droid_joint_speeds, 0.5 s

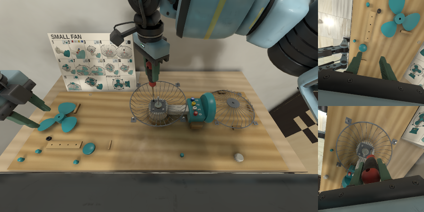R joints 133 7 -88 78 -78 95 127, 518 25 258, 0 2 -100, 81 59 1, 32. L joints 105 77 -57 130 99 -106 -37, 369 353 227, -1 0 -100, 100 -1 -1, 46. Torso joints 365. Base. Head 0 55. Camera 201 0 515, 58 0 -82, 0 -100 0

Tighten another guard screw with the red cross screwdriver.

[-0.01, -0.01, 0.06, -0.03, -0.01, 0.06, -0.63, 1.00, 0.00, 0.00, 0.00, 0.00, 0.00, 0.00, 0.00, 0.58, 0.000, 0.000, 0.000, 0.000, 0.00, 0.00]
